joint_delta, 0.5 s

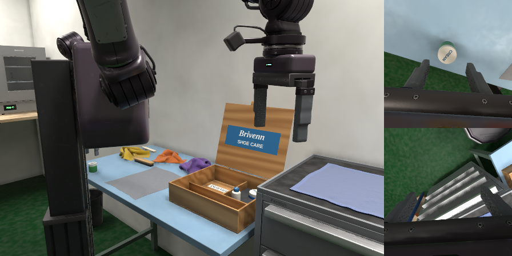R joints 21 139 -13 119 -77 47 110, 309 -438 423, 0 0 -100, 0 100 0, 110. L joints 52 140 -125 102 -27 18 97, -81 601 105, 0 0 -100, 70 -71 1, 62. Torso joints 797. Base. Camera 28 -846 523, 28 94 -21, 96 -29 0

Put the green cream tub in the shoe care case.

L583413387432558463518492 B500500500
